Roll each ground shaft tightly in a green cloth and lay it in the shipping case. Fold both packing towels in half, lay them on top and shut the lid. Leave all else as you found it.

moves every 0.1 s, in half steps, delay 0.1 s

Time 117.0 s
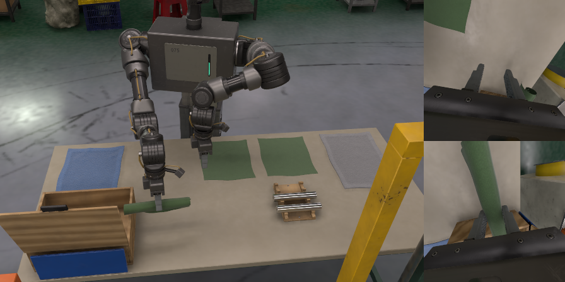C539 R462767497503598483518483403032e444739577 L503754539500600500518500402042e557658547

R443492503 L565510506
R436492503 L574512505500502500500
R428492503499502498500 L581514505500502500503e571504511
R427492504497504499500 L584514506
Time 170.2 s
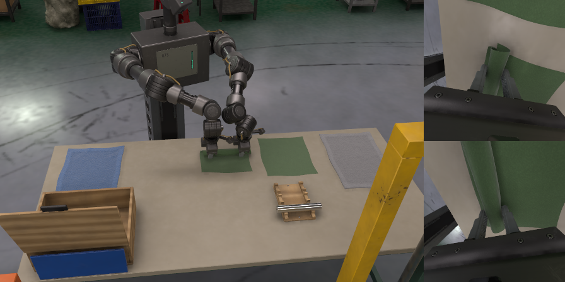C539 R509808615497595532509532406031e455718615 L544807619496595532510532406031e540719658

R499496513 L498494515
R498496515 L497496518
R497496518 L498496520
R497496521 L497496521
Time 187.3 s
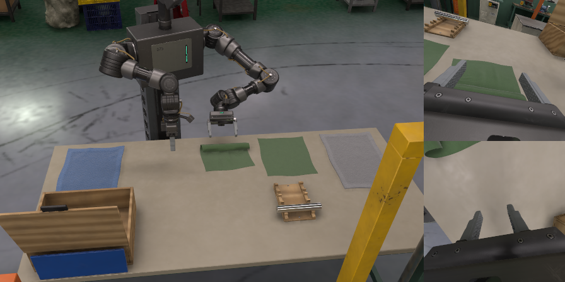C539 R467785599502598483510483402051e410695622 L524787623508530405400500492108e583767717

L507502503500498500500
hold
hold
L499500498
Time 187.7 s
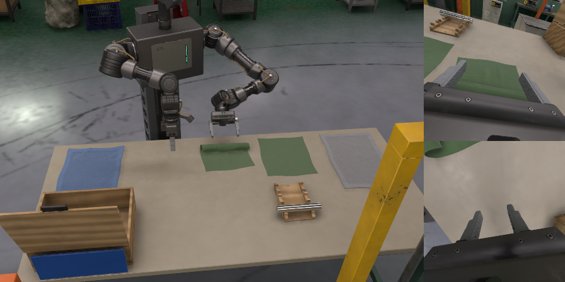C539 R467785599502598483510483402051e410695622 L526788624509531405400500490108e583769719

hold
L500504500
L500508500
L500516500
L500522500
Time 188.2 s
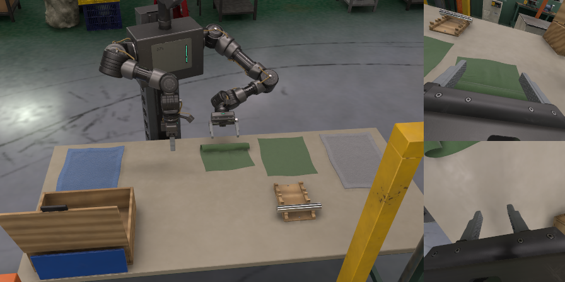C539 R467785599502598483510483402051e410695622 L526789624509531405400500490108e583770719

L500528500
L500532500500498500500
L500532500
L500530500
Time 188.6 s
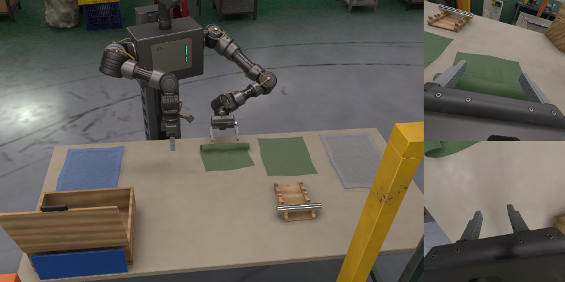C539 R467785599502598483510483402051e410695622 L526795624510531405401500489108e581773719

L500524500
L500520500
L499514498
L500510500
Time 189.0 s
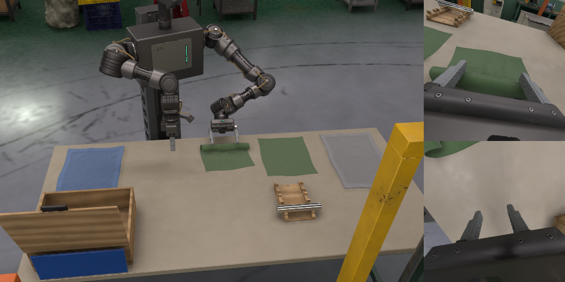C539 R467785599502598483510483402051e410695622 L526800624510531405401500489108e580776719

L500506500
L500502500
hold
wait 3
L502500499
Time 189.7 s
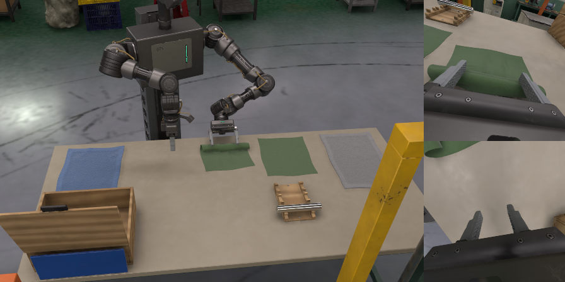C539 R467785599502598483510483402051e410695622 L526801623510531405401500489108e579777720

hold
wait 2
L500502500
L500504500
L498506501
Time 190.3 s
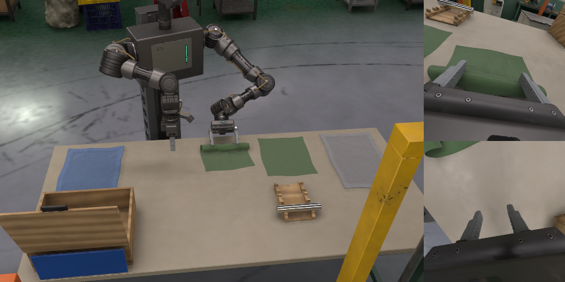C539 R467785599502598483510483402051e410695622 L526801623510531405401500489108e579777720

L498508501
L500508500
L501508497
L500508493503500501500
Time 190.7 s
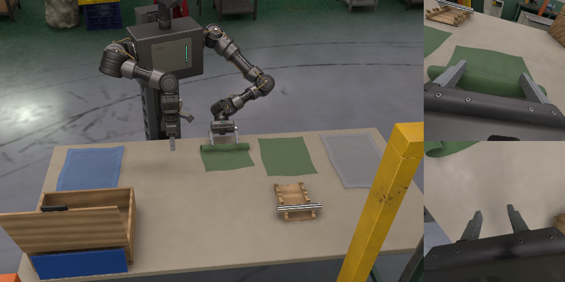C539 R467784599502598483510482402051e410695622 L526801623510530405401500489109e579777720

L500510488
L502510485
L503510482503500501500
L502510480
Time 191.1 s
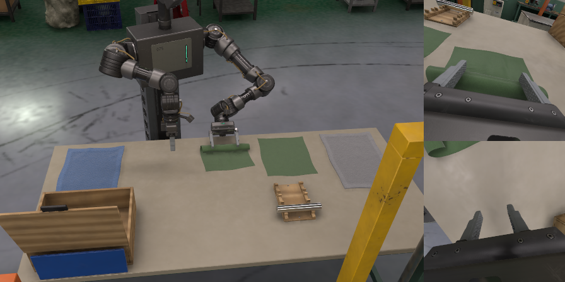C539 R467785599502598483510482402051e410695622 L527801620510530405401500489108e579776719

L502508480506500501500
L502508480
L503510479
L502508477503500501500
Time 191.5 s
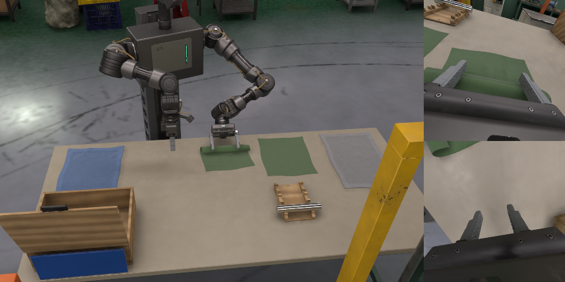C539 R467785599502598483510482402051e410695622 L527802616510532406401500489108e578775717

L500508478
L502508480503500501500
L502508480
L503506479503500501500
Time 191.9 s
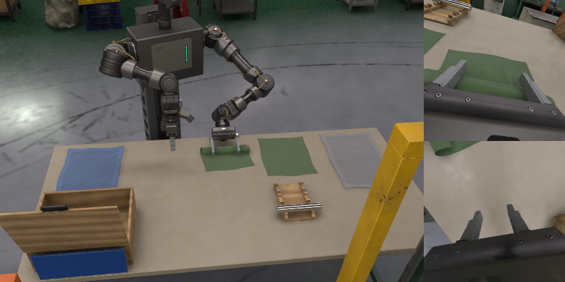C539 R467784599502598483510482402051e410695622 L527803612510534406401500489108e577775715

L503506479
L502506477
L502506477
L502506477503500501500
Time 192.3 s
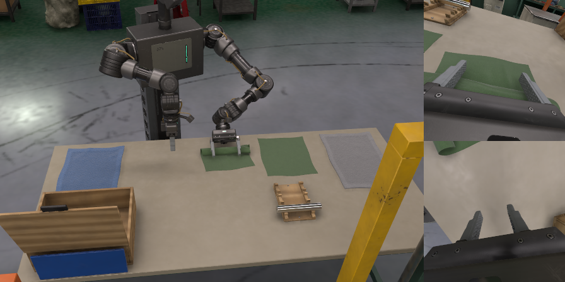C539 R467784599502598483510482402051e410695622 L528804607510535407401500489108e576775714

L503506479
L503506479
L500506478
L500506478502500499500
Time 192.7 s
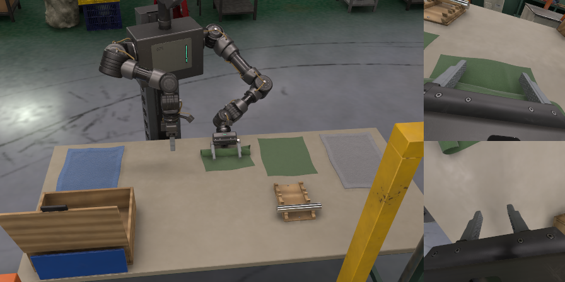C539 R467784599502598483510482402051e410695622 L528805603510536407401500489108e574775711

L502506480
L502506485503500501500
L501506487
L501506487
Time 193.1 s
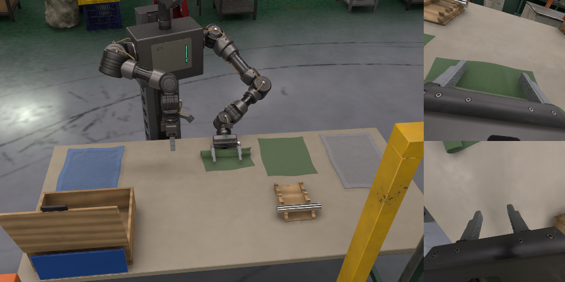C539 R467784599502598483510482402051e410695622 L529806599510537408401500489109e572775709

L501504490
L501504494
hold
L500504500
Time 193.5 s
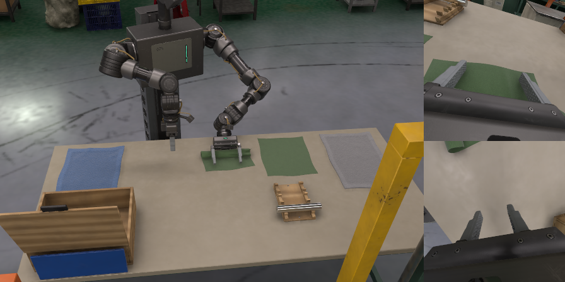C539 R467785599502598483510482402051e410695622 L529807598510538408401500489108e571775708

hold
hold
L500496500
L501492502
L501484509
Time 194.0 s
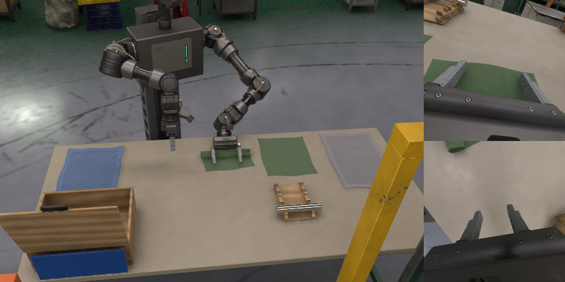C539 R467785599502598483510482402051e410695622 L529806598510538408401500489108e571775708

L499480517496500498500
L497478528494500499500
L495480537493500500500
L497482540493500500500
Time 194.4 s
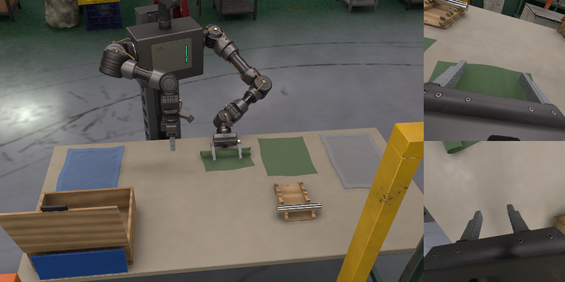C539 R467785599502598483510483402051e410695622 L528803601510536407401500489108e574774710

L497484540494502499500
L497488535494502499500
L496494531494500499500
L496504519
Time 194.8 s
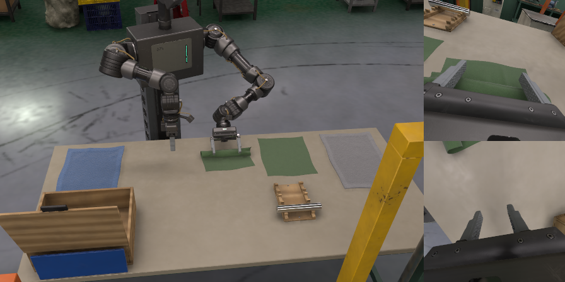C539 R467785599502598483510483402051e410695622 L528800608510532406401501490108e577773714

L499510510
L501510502
hold
hold
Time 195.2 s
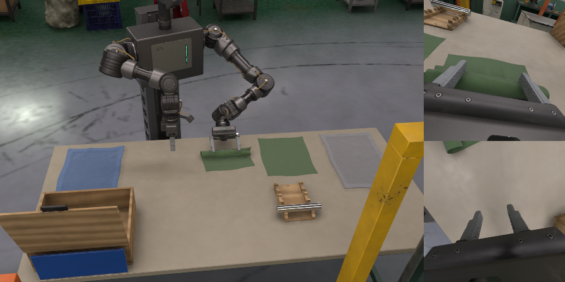C539 R467785599502598483510483402051e410695622 L528801611510531405401500490109e577774715

hold
L500502500
L500504500
hold
L500506500
hold
L500508496
L502508492
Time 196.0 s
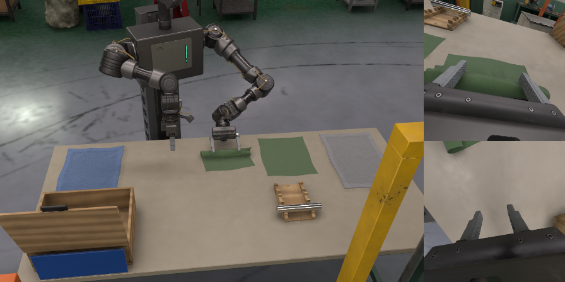C539 R467784599502598483510482402051e410695622 L528801611510530405401500489108e577775715

L501508487
L501510483504500500500
L502510480
L502508480
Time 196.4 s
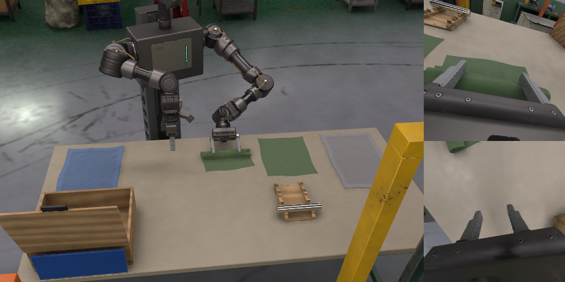C539 R467784599502598483510482402051e410695622 L528801609510530405401500489108e576775714

L503508479503500498500
L503508479
L503508479503502498500
L502508480503502498500
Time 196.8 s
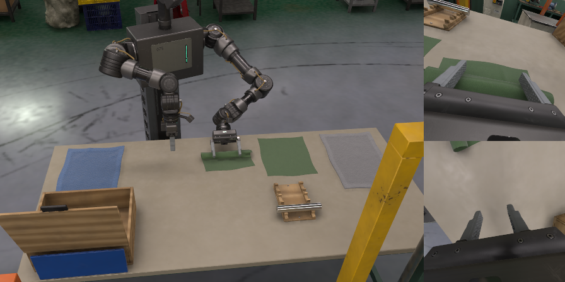C539 R467784599502598483510482402051e410695622 L528802605510532406401500489108e575774712

L502508477504500500500
L502508477
L503508479
L502506480502500499500
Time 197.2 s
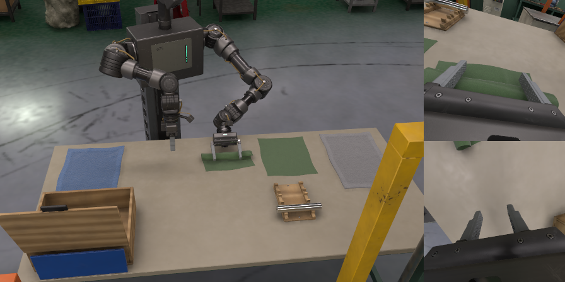C539 R467784599502598483510482402051e410695622 L529803600510534406401500490108e573774710

L502508480
L500508478503500498500
L503508479
L503508479
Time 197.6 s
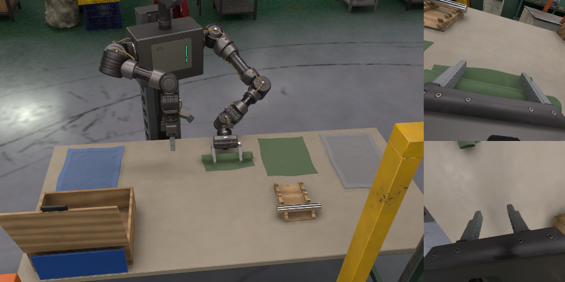C539 R467784599502598483510482402051e410695622 L529804596510535407401500489108e571774708

L502506480503502501500
L502508480
L502506480502500499500
L503506482
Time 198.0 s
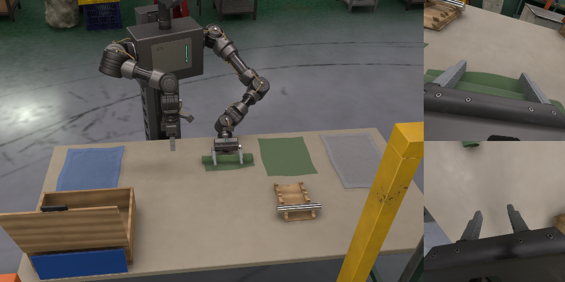C539 R467785599502598483510482402051e410695622 L529805592509536407400500490108e569774705

L502506485
L501504490502500499500
L500504493
L501504494
